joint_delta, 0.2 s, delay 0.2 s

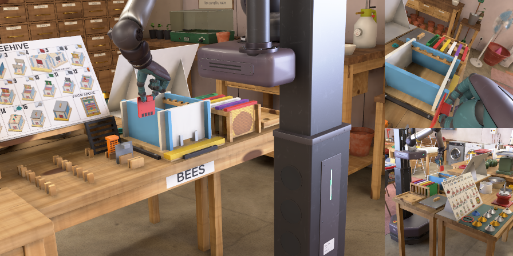R joints -12 63 56 118 104 -90 32, 335 191 207, 34 1 -94, 1 -100 -1, 8, tips 15 31 124, 15 62 125, 7 45 63, -10 41 57, -22 41 52. Torso joints 812. Base. Camera -789 968 501, 74 -62 -28, -65 -76 -5

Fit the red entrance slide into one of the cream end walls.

R662399511674450551508492t501515496i502486496m500500500r500502499l500501499 B500500500
